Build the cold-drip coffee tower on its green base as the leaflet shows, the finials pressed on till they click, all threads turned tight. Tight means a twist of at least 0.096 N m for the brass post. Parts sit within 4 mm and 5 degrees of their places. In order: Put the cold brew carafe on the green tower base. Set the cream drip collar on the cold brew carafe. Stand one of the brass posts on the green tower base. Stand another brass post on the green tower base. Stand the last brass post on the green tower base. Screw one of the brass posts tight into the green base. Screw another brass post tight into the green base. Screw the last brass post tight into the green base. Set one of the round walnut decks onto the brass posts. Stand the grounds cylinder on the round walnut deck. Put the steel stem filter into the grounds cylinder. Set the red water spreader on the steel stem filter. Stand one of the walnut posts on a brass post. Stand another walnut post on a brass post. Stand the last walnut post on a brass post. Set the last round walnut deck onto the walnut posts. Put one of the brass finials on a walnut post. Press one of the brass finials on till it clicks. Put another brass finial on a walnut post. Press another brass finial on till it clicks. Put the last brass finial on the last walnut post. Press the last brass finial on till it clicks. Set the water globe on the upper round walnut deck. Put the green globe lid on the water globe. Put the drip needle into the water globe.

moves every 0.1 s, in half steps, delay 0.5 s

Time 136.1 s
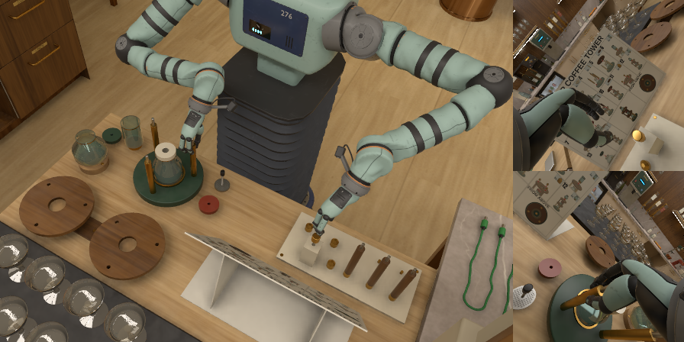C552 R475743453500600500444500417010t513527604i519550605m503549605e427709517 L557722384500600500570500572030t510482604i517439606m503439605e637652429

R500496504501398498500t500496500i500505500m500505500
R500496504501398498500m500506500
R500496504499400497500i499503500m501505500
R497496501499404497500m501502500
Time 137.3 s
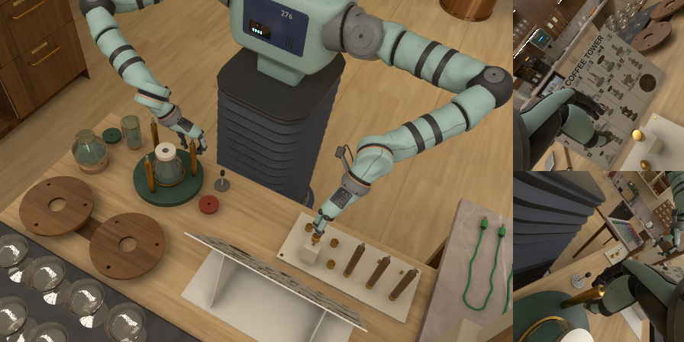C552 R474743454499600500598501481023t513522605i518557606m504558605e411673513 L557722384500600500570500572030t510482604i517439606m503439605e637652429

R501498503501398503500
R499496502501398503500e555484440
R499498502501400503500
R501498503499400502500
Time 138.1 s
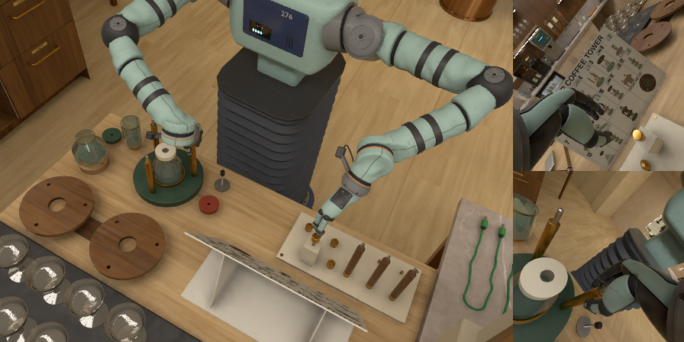C552 R474742454501600500521500598023t513521605i518557606m504558605e430674486 L557722384500600500570500572030t510482604i517439606m503439605e637652429

R502496501499438502500
R499498502500480500500
R499498502500496500500
hold
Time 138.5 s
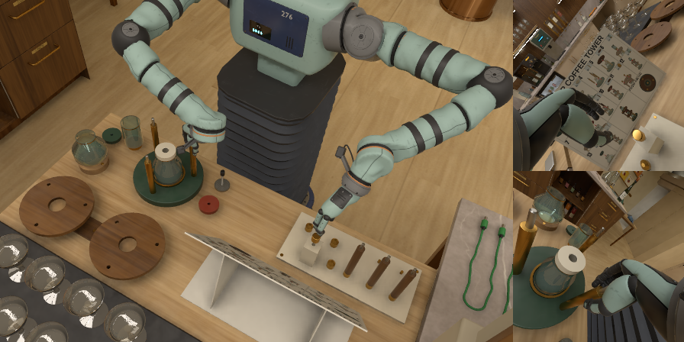C552 R474743454500600500447500585023t513521605i518557606m504558605e438673480 L557722384500600500570500572030t510482604i517439606m503439605e637652429

Rt500503500i500496500m500498500
Rt500506500i500493500m500495500
hold
Rt500505500i500493499m500495500
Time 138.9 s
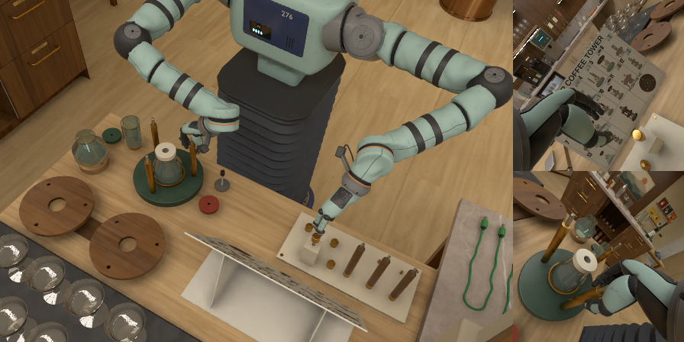C552 R474742453500600500419500559023t513522605i518557606m504558605e439674479 L557722384500600500570500572030t510482604i517439606m503439605e637652429

Rt500500499i500498499m500495500
Rm500495500
Rt500502499i500497499m500499500
Rt501512497i499491497m500498498
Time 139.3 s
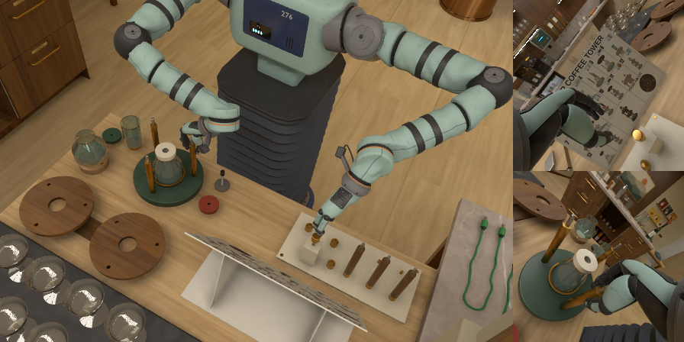C552 R474742453500600500419500559016t513525605i518553606m504555605e439674479 L557722384500600500570500572030t510482604i517439606m503439605e637652429

Rt502520494i499486495m500496497
Rt502521493i499486495m500494497
R500498504500506500500i499485495
R500498504500540500500
R498498503500578500500t502520492i499485494
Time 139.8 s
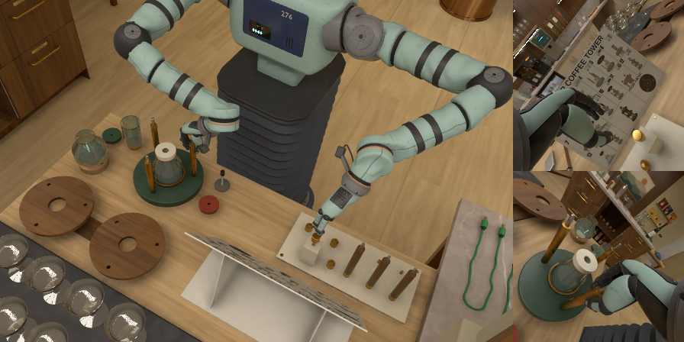C552 R474742453500600500419500559014t513525604i518552606m504550606e439674479 L557722384500600500570500572030t510482604i517439606m503439605e637652429

R498498503500596500500t502523491i499483493m500493497
R500498504498600499500t503525490i499482492
R500498504499600497500t503526489i499481492m501492497
R500498504499600497500
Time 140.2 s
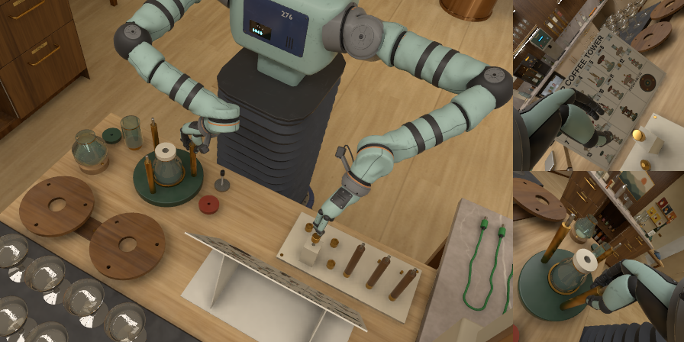C552 R474742453500600500420500561010t513528604i518550606m503550605e439674479 L557722383500600500570500572030t510482604i517439606m503439605e637652429

R501496506500600500500
R501496506500600500500
R501498503499600497500
R501498503499598497500e450506560
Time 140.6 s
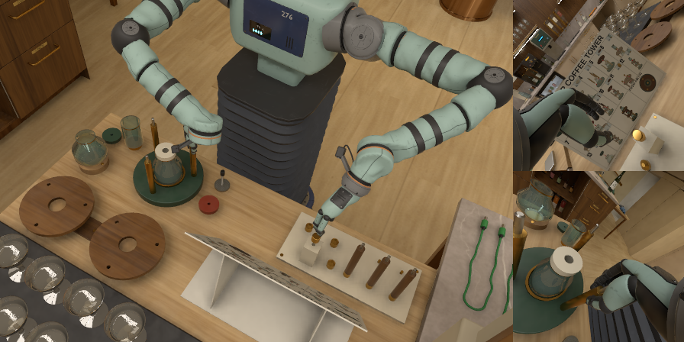C552 R474742453499600499477500597010t512528604i517550606m503550605e437672480 L557722383500600500570500572030t510482604i517439606m503439605e637652429

R501496503498598499500
R501498503498600499500
R501498503498600499500
R501498503498598499500e465480558
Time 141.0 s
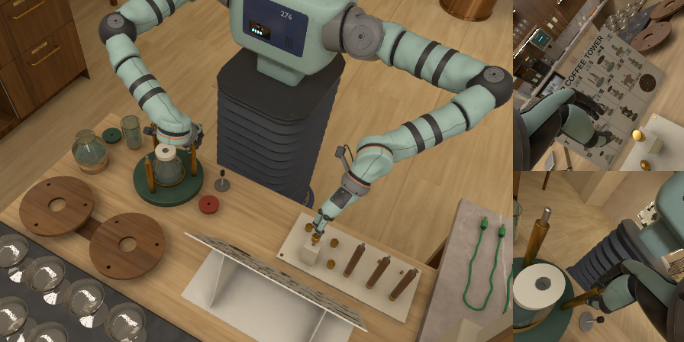C552 R474742454499600500552501585010t512527604i516550606m504550605e427674489 L557722384500600500570500572030t510482604i517439606m503439605e637652429

R499498502498596499500
R499498502500594500500
R501498503500588500500e487496532
R501498503498582499500e491548544
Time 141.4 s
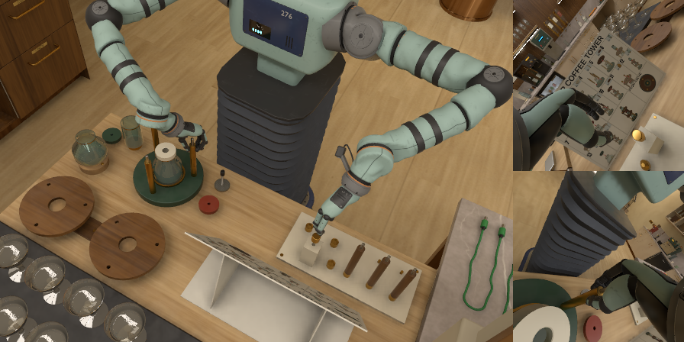C552 R474743454499600500597501524010t512527604i516550606m504550605e416674503 L557722384500600500570500572030t510482604i517439606m503439605e637652429

R501498503498584499500
R501498503499594502500
R499498502498600503500
R497498501496602502500
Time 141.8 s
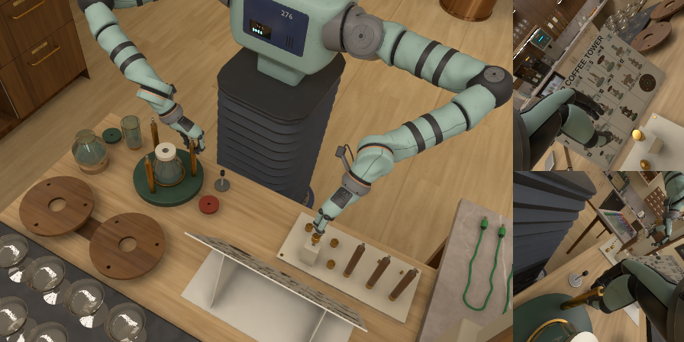C552 R475743454499600501587501451010t512528604i516550606m504550605e410668513 L558722384500600500570500572030t510482604i517439606m503439605e637652429

R497498501496602502500
R497498501499600502500
R497498501501584503500
R496496502500544504500t508525489m500490495
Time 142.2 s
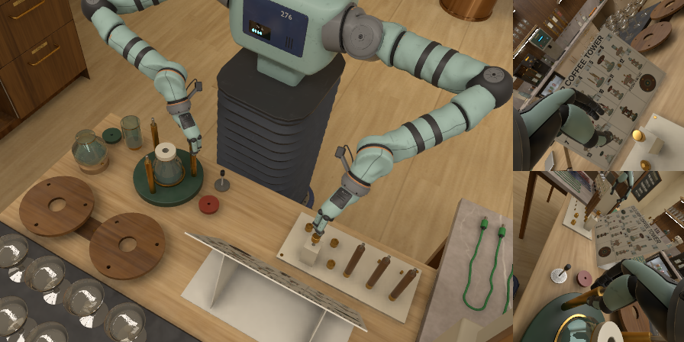C552 R475743454501600502538501407010t511528604i516550606m504551605e410681521 L557722383500600500570500572030t510482604i517439606m503439605e637652429

hold
R495496504500502504500
Rt511526488i500484492
hold
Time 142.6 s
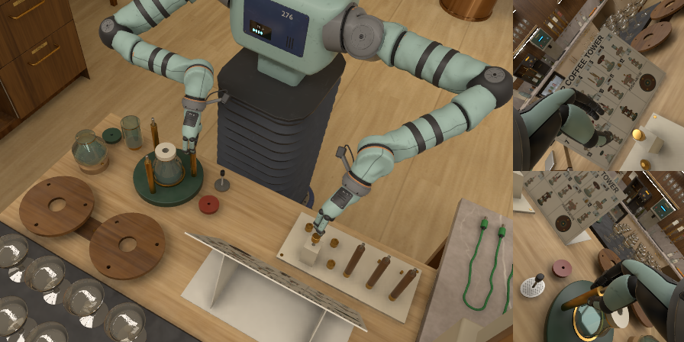C552 R475743453502600500462501408010t509528604i517550606m504551606e420699516 L558722384500600500570500572030t510482604i517439606m503439605e637652429

Rt506517494i499490496m500494497
R499496502500494500500t499502499i497498499m500499500
R500496500500478500500t498498500i496501500m500502500
R499496502502444501500t499498500i498501500m500503501
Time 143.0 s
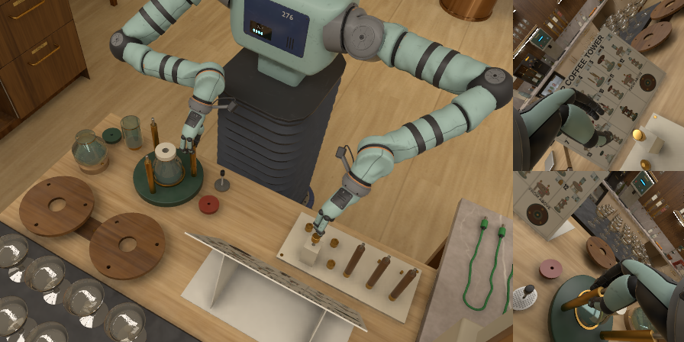C552 R475743453501600500444500417009t508528604i517548606m503551605e425704514 L557722383500600500570500572030t510482604i517439606m503439605e637652429

R498498506499414502500t499498500i499502500m500503500e442426534
R498496506497404501500t499498500i499502500m500503500
R497496505500402500500t501495500i499507500m500505500
R500496504501402498500t503496500i499507499m500504500
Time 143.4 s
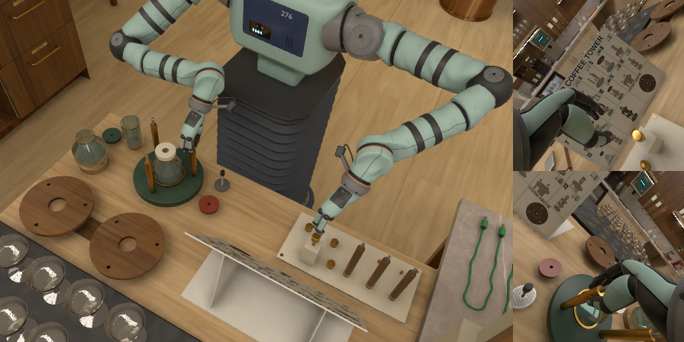C552 R475743454501600500445500416009t509528604i520549606m503550605e424704514 L557722384500600500570500572030t510482604i517439606m503439605e637652429

R501496503499404497500t504498500i500506499
R499496502498408499500i501502499
R497494501500412500500i501499500
R497494498500416500500
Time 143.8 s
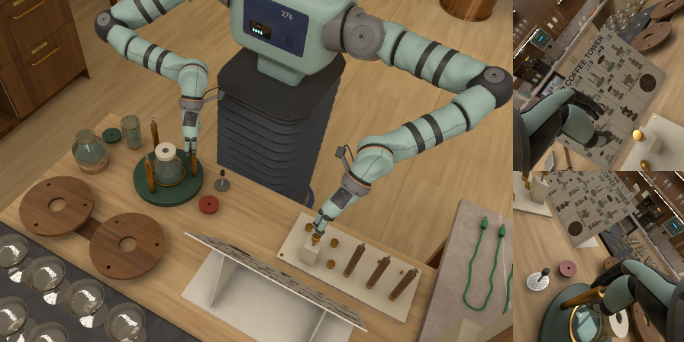C552 R475743454500600500497500400016t508525604i518553606m503554605e414691520 L557722384500600500570500572030t510482604i517439606m503439605e637652429

R497496498498420499500t501500500
R500496500499444497500
R502494501499476497500
R501496503
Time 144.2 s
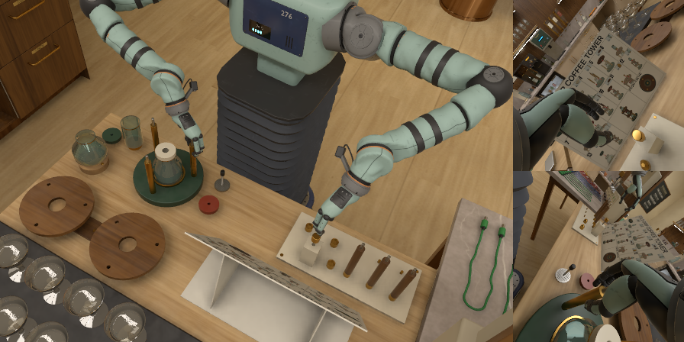C552 R475743455499600500564501424024t511521604i517559605m503558605e409674519 L557722384500600500570500572030t510482604i517439606m503439605e637652429

hold
hold
hold
Rt500503500i500496500m501495500
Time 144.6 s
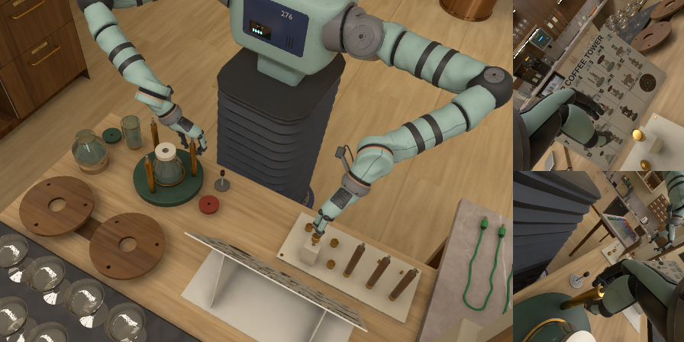C552 R474743454500600500595500468023t512521604i518558605m503558605e411668512 L557722383500600500570500572030t510482604i517439606m503439605e637652429

Rt500504500
Ri500496500m500495500
Rt500503500i500495500m500495500
Rt500503500m500495500
Rt500499500i500495500m500495500
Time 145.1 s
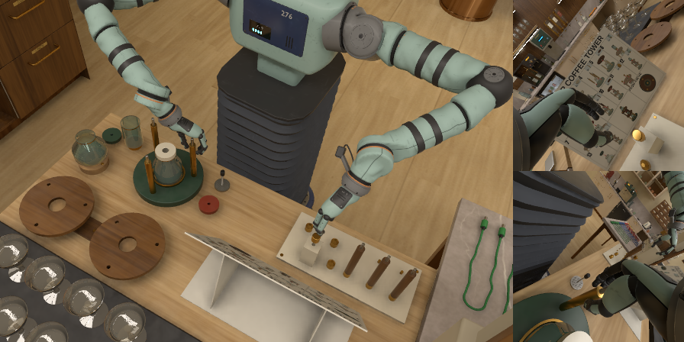C552 R475742454500600500596500471023t513521604i518558605m503558605e411669511 L557722384500600500570500572030t510482604i517439606m503439605e637652429

Rt500502499i500498499m500499499
Rt501515495i499491496m500495497
Rt503527489i499485493m500492495
Rt504530486i499482492m501490495
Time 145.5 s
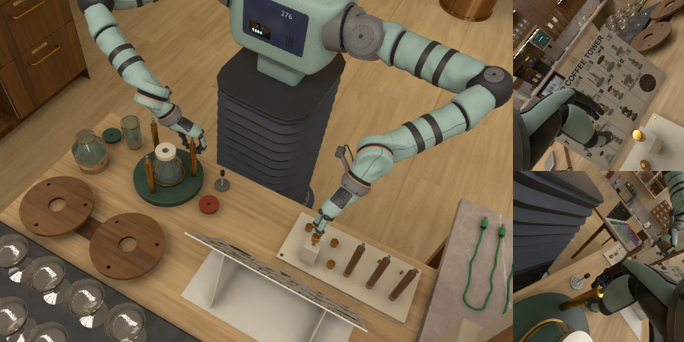C552 R475742454500600500596500471015t513525604i518553605m503552605e411669511 L557722384500600500570500572030t510482604i517439606m503439605e637652429

R499496502500512500500
R499498502500544500500i497482492m501490495
R501498503502568501500i495485493m500488495e491478513
R504498505500576500500i493487494m500487494e490526534
R505498503500580500500i493491495m501485493
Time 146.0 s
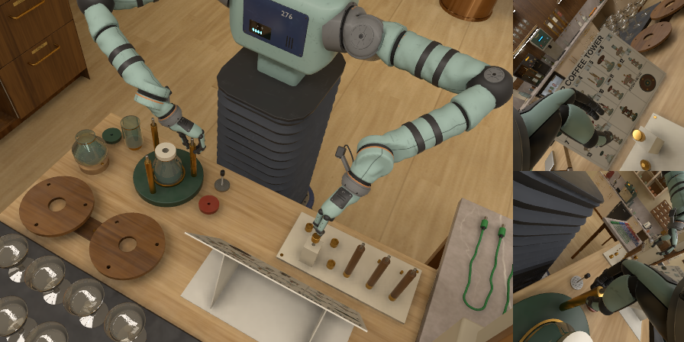C552 R475743454500600500596500471010t513527604i518550605m503549605e411669511 L557722384500600500570500572030t510482604i517439606m503439605e637652429

R503496499500588500500t509526488i495492496
R497496493497594501500t512525488i499492496m502481491
R494496491497598501500t508525488i500492496m501478490
R490496494499598502500t504521490i499490495m499479491
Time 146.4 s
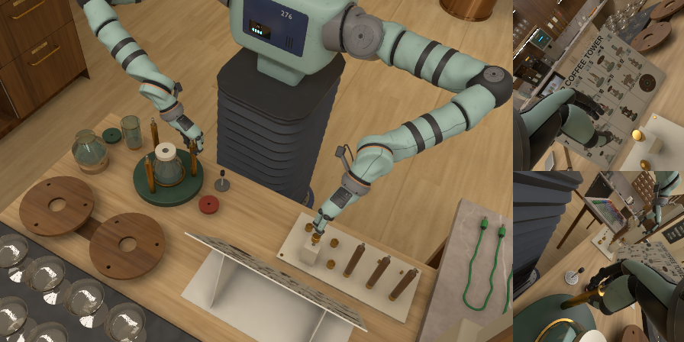C552 R474743454499600501579501438004t510530603i523542603m503551605e410666513 L557722384500600500570500572030t510482604i517439606m503439605e637652429

R490498496501598503500
R488498500501600503500t502523490
R489498502499576502500t502525489m502481491
R490498505500534504500
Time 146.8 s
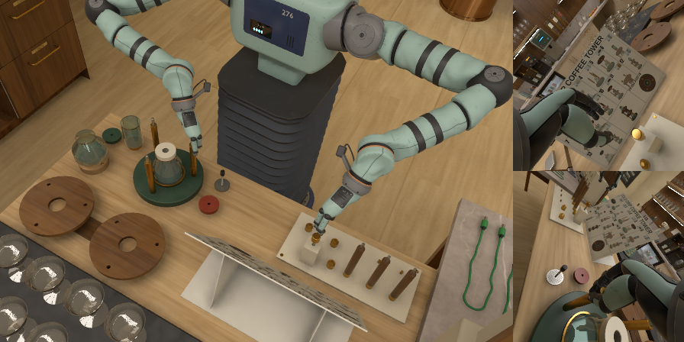C552 R476743455501600500522500402001t514533602i518540602m507554606e411681521 L558722384500600500570500572030t510482604i517439606m503439605e637652429

R491498506501510503500t503526487i498491495m503481491
hold
Rt502527487i498490495m505480490
R491500506501498503500t501514495i499495498m503489496
